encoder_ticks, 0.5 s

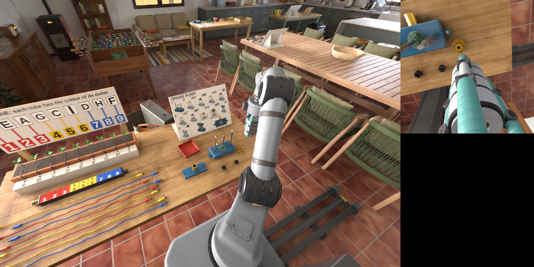R joints 57 -17 35 80 -21 76 -91, 470 -399 196, 0 0 -100, 50 -87 0, 56. Torso joints 789. Camera 14 133 806, 64 -31 -70, -44 -90 0
2695,1850,2451,2960,1805,2914,1013,56,789

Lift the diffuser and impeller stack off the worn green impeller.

2751,1886,2587,2959,1859,2744,979,48,789
